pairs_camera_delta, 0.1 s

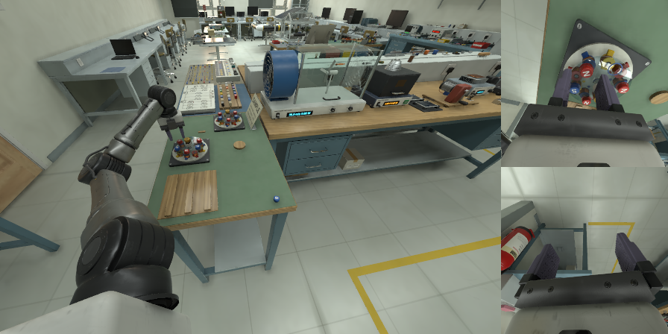R 373 539 -156, 0 71 70, -36 -66 67, 94. L -334 -143 755, 0 71 70, 91 -29 30, 41. Base. Head 69 45. Camera 511, 0 -71 -70

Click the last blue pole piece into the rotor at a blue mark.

R: position x=+0 y=+0 z=+0 | L: position x=+24 y=-11 z=-33 rotation rx=+0.0 ry=+0.0 rz=+0.1 grip=-1 | base forward=+0 left=+0 turn_left=+0.0
